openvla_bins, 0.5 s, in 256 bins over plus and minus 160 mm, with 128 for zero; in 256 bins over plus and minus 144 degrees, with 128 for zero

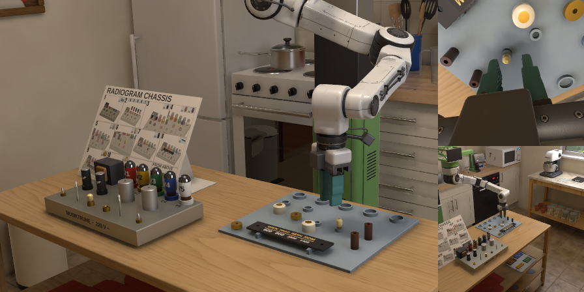R 256 118 1429, 5 96 27, -38 -24 90, 29. Base. Camera 608, -5 -96 -27

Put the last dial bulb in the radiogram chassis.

138 145 131 128 125 127 79 128 128 128
